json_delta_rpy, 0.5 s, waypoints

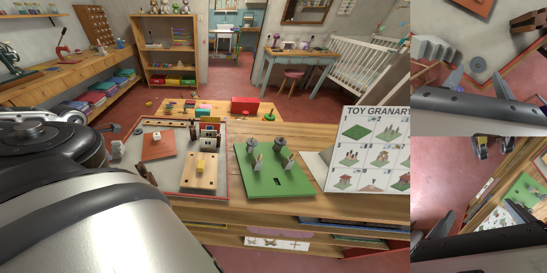R 343 -212 385, 0 0 -100, 0 100 0, 110. L 70 518 63, 0 0 -100, -37 -93 0, 64. Base. Head 43 43. Camera 100 57 480, 53 50 -68, 69 -73 0

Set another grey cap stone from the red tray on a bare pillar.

{"right": {"position": {"x": 0.1, "y": -0.1, "z": -0.1}}, "left": {"position": {"x": -1.1, "y": 1.6, "z": -44.7}, "rotation": {"roll": 0.1, "pitch": 0.1, "yaw": 0.1}}, "base": {"forward": -0.1, "left": -0.1, "turn_left": 0.0}, "head": {"pan": -0.1, "tilt": 0.0}}
